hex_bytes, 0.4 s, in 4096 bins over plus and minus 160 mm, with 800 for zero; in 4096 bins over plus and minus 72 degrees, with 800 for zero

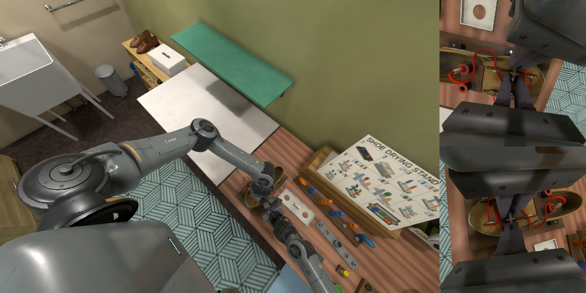R 244 842 58, -9 78 62, 69 -41 60, 4. L 212 832 89, 18 98 -3, -69 11 -72, 14. Base. Camera 922, 0 91 41, 100 0 0

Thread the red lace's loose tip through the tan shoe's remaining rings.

800800800800800800FF6800800800800800800FFF800800800
